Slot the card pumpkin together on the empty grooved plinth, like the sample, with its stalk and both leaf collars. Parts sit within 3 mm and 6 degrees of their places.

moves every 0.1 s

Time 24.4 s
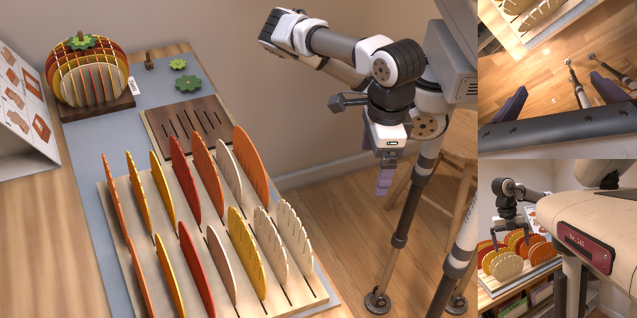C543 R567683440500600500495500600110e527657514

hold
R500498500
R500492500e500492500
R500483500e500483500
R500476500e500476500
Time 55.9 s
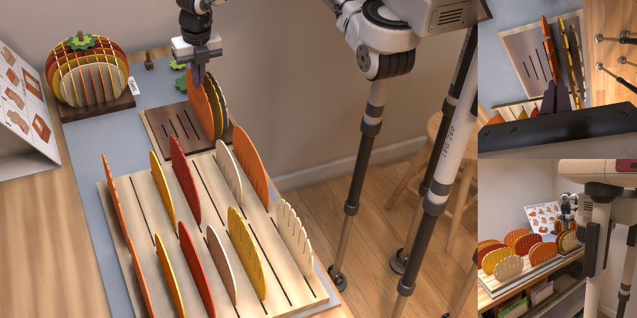C543 R478709540500600500593500537002e544660602

hold
R500501500
hold
hold
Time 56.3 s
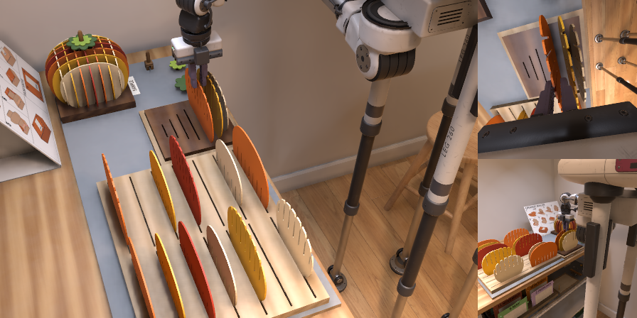C543 R478710540500600500593500537013e544661602

hold
R500489499
R499476496
R499466485
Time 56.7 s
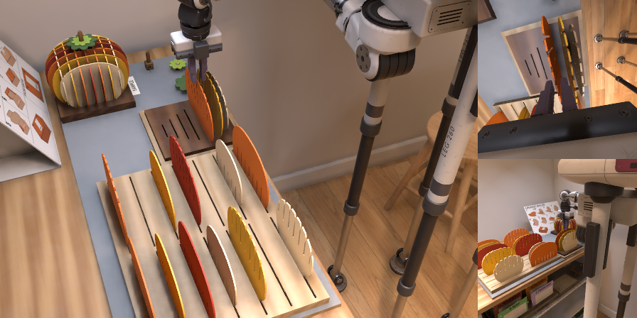C543 R478704539500600500593500537013e543658601

R498465472500500500503
R496475459
R495488450500500500505
R496498445
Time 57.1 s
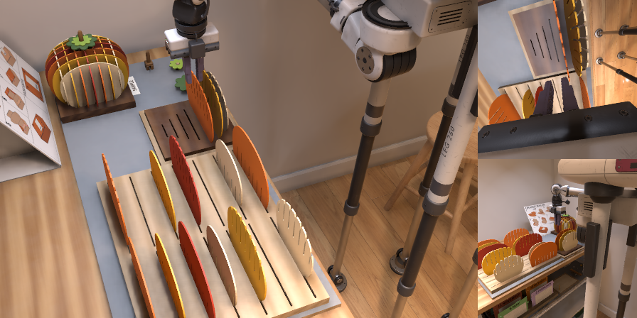C543 R477695522500600500593500537018e534651594

R496501444499500500504
R496502445
R495502445
R496503445
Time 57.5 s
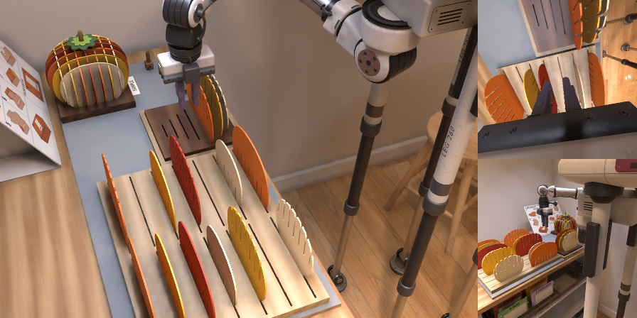C543 R476696500500600500593500537019e520649581

R496503445500499500504
R496505446
R496507449
R497510460
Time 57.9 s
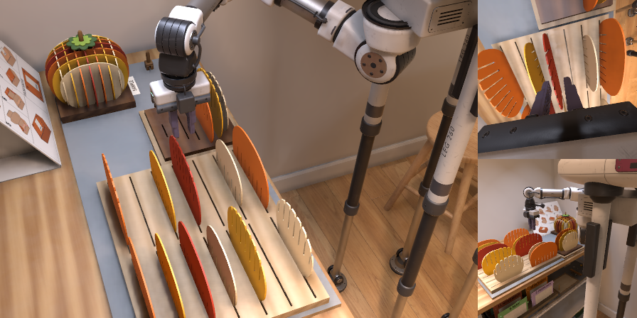C543 R475698479500600500592500538023e508647565

R498510473
R499507487
hold
R499501500
hold
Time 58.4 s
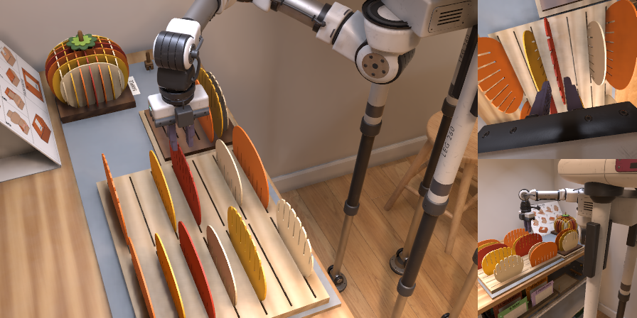C543 R475701474500600500593500538023e505648559

hold
R500509500
R500518500
R500523500500501500500
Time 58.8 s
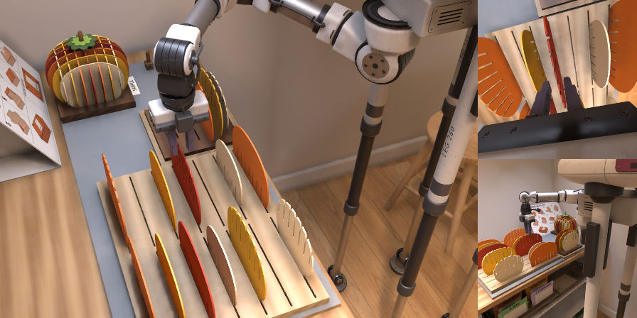C543 R475705474500600500593500538023e505650559

R500520500
R501513500
hold
hold
R499499501500500500477
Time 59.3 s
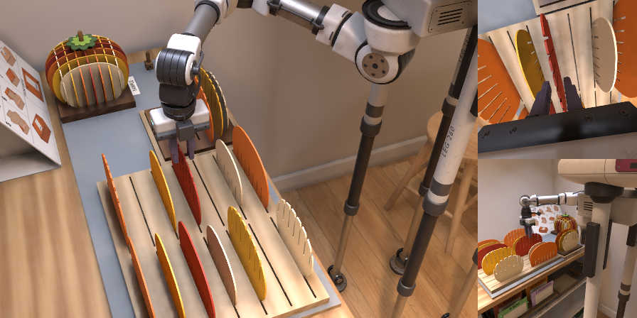C543 R475709474500600500593500537023e504652560

hold
R500500500
hold
hold
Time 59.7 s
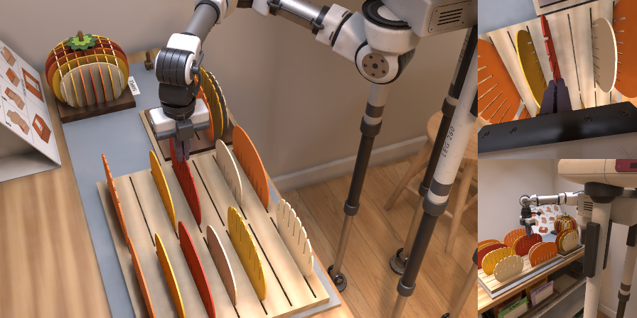C543 R475709474500600500593500537002e504652560

hold
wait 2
R500488500
R500475501
R499460506
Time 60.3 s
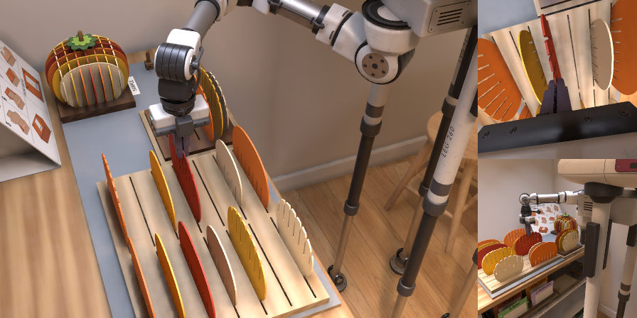C543 R475705474500600500593500537002e505650560

R500457513
R499470530
R499491545
R499505555
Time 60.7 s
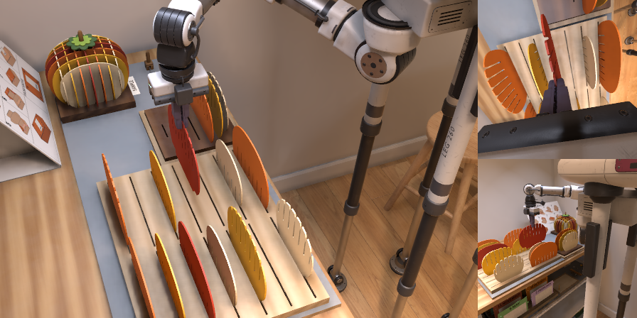C543 R474693482500600500593500537002e510646567

R499508557
R499508557
R499508557
R500509556
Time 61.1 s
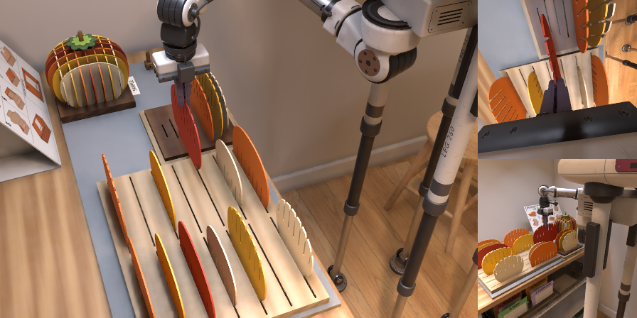C543 R473697507500600499593500537002e522650583

R499509556
R499508555
R499508553
R500506544
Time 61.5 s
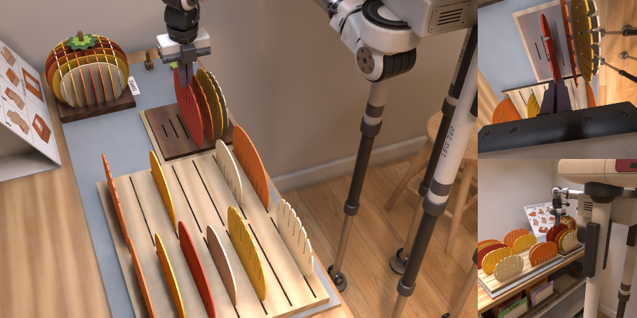C543 R473700526500600499593500537002e534654595

R500505532
R500502516
R499501506
hold
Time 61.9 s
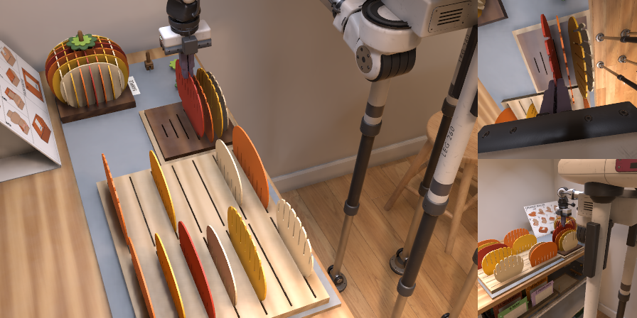C543 R472701537500600500593500537002e539656598

R500500500
hold
R501501500
R501505501
R501507501
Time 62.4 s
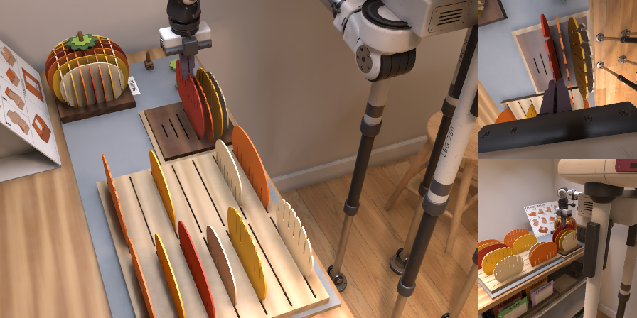C543 R472703538500600500593500537002e539656598

R501508501
R501507500
R500507500
R500506500
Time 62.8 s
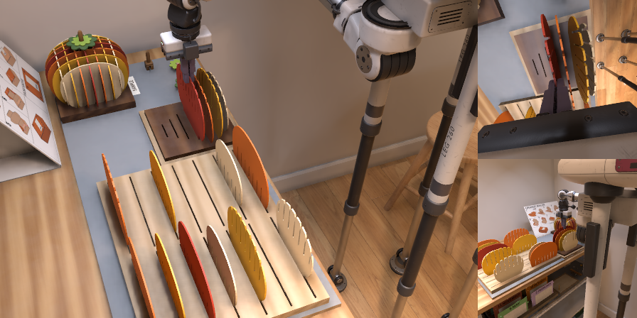C543 R473705538500600500593500537002e539658599

hold
hold
hold
R500504500
R500508500
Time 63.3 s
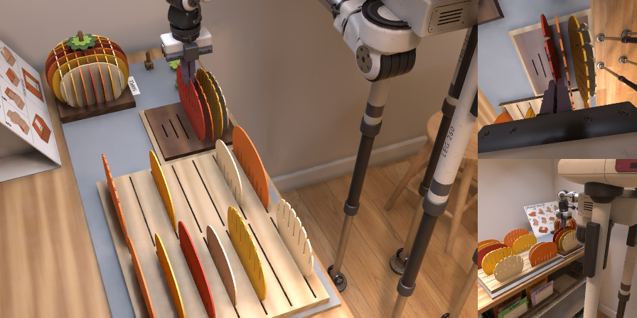C543 R473706538500600500593500537002e539658599

R500509500
R500506500
hold
R500501500500500500511
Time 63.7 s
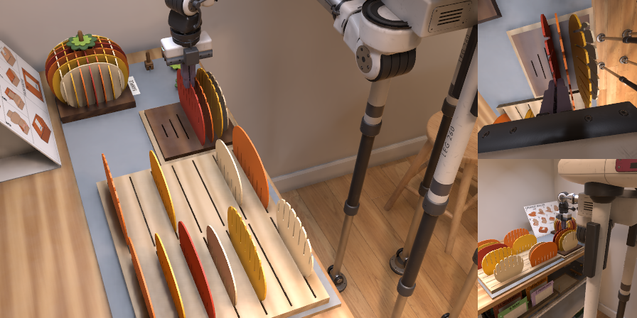C543 R473709538500600500593500537002e539659599

hold
hold
hold
hold
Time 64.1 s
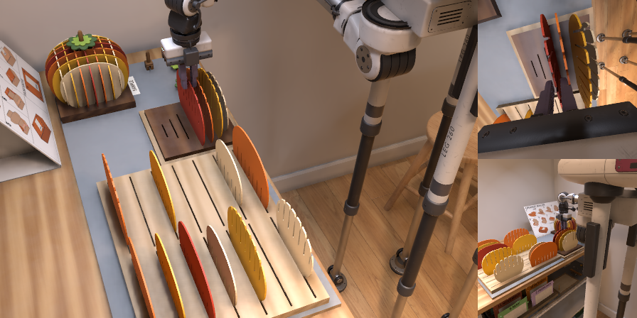C543 R473709538500600500593500537013e539660599

hold
hold
hold
R500487500
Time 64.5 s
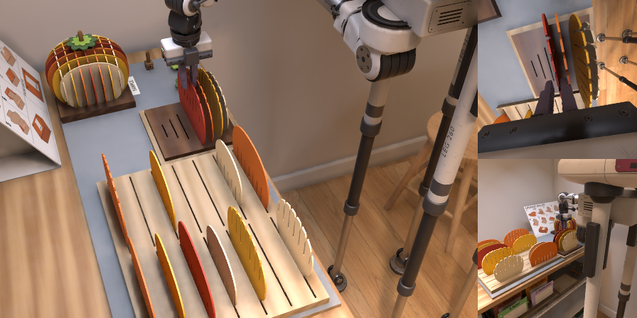C543 R473709538500600500593500537013e539660599

R499473497
R493464486
R487466472500500500503
R480479457
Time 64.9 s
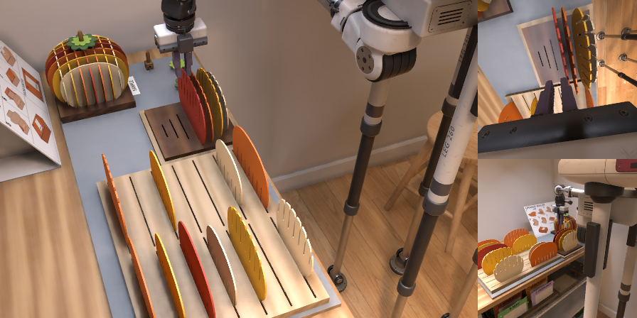C543 R470696531500600500593500537013e535653595

R477494449500500500504
R475503445
R475505445500500500506
R475505444
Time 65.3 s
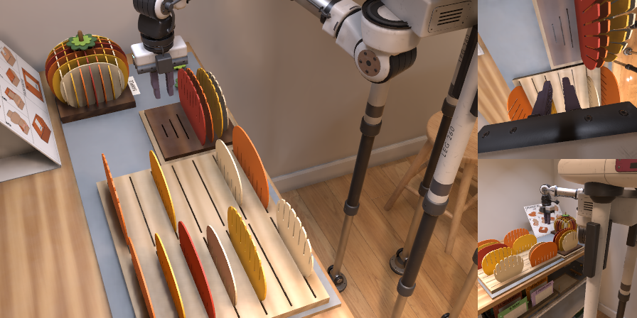C543 R461696511500600500593500537019e519651581

R475505445
R475505445
R475505445
R475505444
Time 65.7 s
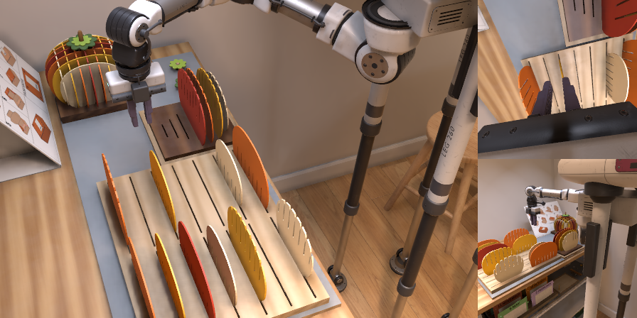C543 R452698489500600500593500537019e505651562

R475505445500500500504
R475505446
R476504448500499501505
R480504457
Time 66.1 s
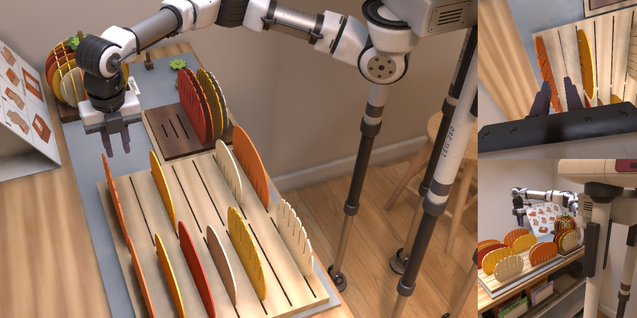C543 R441700465501600500593499538024e497652539

R485503468499500501500
R491502484
hold
R499500500
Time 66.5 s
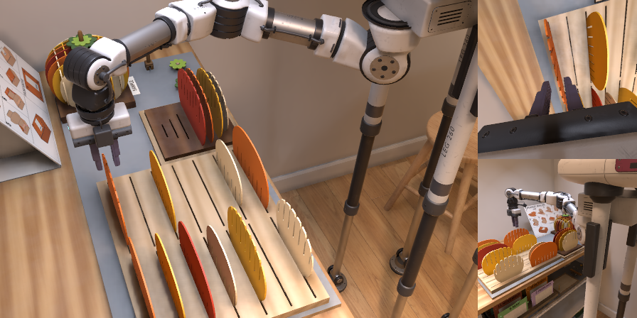C543 R439700459500600499593500537024e495653529

hold
hold
R500509500
R500518500
R500523500
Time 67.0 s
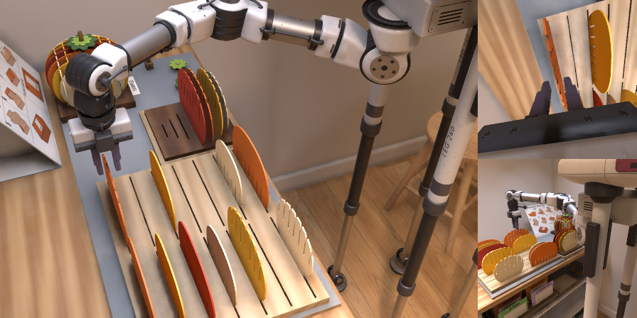C543 R438705459500600499593500537024e495655529

R500520500
R500513500
hold
hold
R500500500500500500476
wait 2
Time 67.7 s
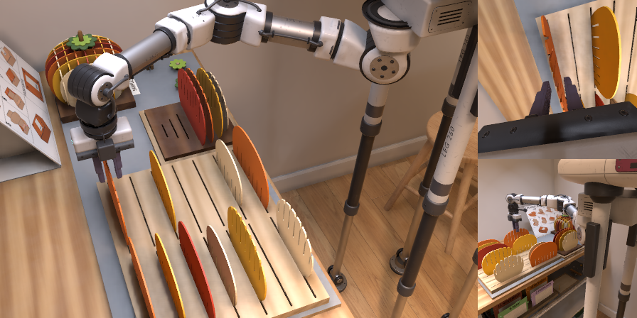C543 R438709459500600499593500537024e495658530

hold
hold
hold
hold
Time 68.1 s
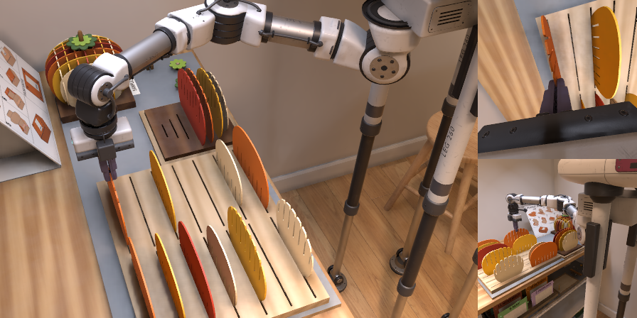C543 R438709459500600499593500537002e495658530

hold
R500487500
R500474500
R500457501
R501450503
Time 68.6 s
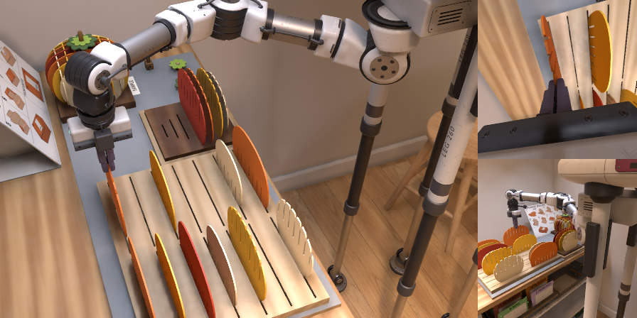C543 R438701459500600499593500537002e495653529

R503445509
R507448517
R511455529
R515464539
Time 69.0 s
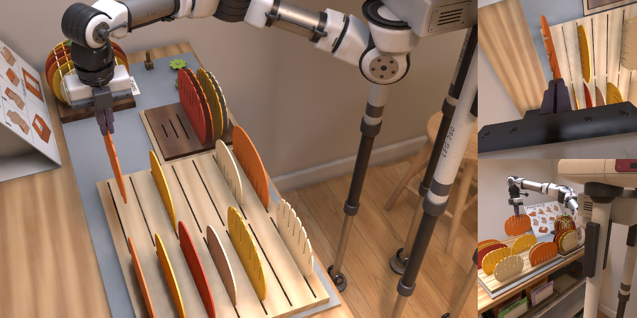C543 R441680465499600499593501538002e498643532

R518478547
R520488551
R520496553
R521500553
